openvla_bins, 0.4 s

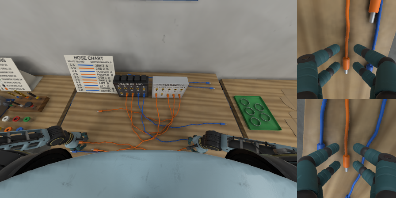R 288 296 629, 0 51 86, -29 -82 49, 22, tips 19 -19 131, 19 19 131, -19 19 131, -19 -19 131. L -425 277 640, 1 50 86, -2 86 -50, 22, tips 19 20 131, 19 -19 131, -19 -20 131, -19 20 131. Base. Head 0 60. Camera 1575, 0 -51 -86

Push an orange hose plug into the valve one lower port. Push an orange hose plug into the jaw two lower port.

127 133 135 128 127 126 51 128 128 128 128 128 128 128 128 128 128 128 128 128 132 136 128 128 128 52 128 128 128 128 128 128 128 128 128 128 128 128 128 128 128 128 128
